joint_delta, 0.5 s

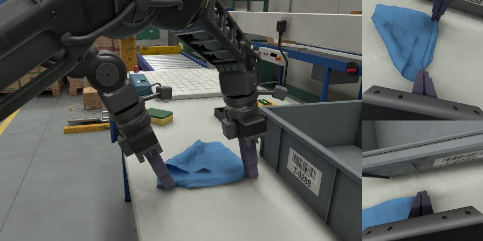R joints 27 39 7 71 -36 56 51, 597 -496 15, 12 -18 -98, -85 -53 0, 2. L joints -50 68 -3 64 -10 40 -3, 497 -334 17, 22 -34 -91, -84 -54 0, 2. Torso joints 520. Camera -27 -534 359, 89 29 -35, 31 -95 0

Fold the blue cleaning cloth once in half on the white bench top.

R495436506491523569465498 L481450510476505577505498
